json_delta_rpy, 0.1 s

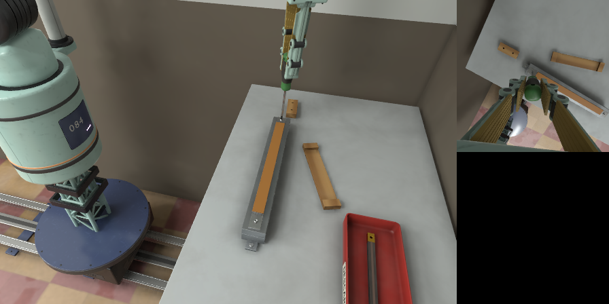R 769 96 221, 0 0 -100, 39 -92 0, 32. Camera 815 -641 600, -20 70 -68, 96 27 -1

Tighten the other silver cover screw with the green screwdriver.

{"arm": {"position": {"x": 0.0, "y": 0.2, "z": 0.7}, "rotation": {"roll": 0.0, "pitch": 0.0, "yaw": 8.7}, "grip": 0.00}}
